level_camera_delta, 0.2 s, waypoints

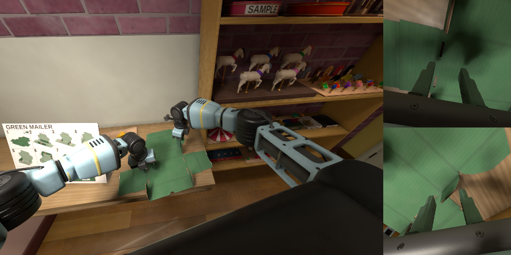R -62 536 482, -6 100 0, 28 2 96, 40. L -218 590 342, 6 100 2, 95 -7 31, 40. Base. Camera 629, 0 67 75, 100 0 0

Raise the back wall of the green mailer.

R493503500502460494500 L511511497498500507500 B500500500
